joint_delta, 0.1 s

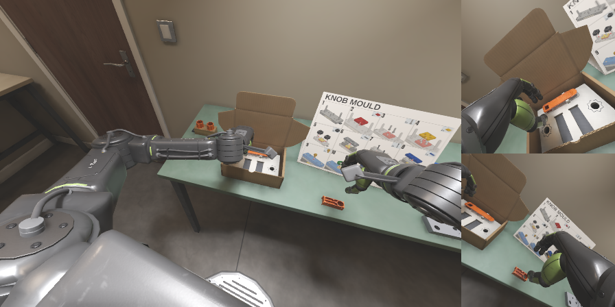R joints 64 51 -61 134 40 -88 64, 450 -148 1042, 18 3 -98, 97 14 19, 44, tips 15 17 125, 24 76 126, 7 76 126, -10 41 66, -22 39 59. L joints 59 44 -74 119 13 -83 82, 528 158 958, 32 1 -95, -94 -15 -32, 32, tips 15 -24 124, 24 -71 125, 6 -72 125, -10 -40 66, -22 -39 59. Torso joints 454. Base. Head 24 48. Camera 95 32 1422, 61 27 -75, 41 -91 0

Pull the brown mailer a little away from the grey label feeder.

R500500500499500500500500t500500500i500500500r500500500l500500500 L525461517524609407481501t500502500i500500500m500500499r500500500l500500500 E500500
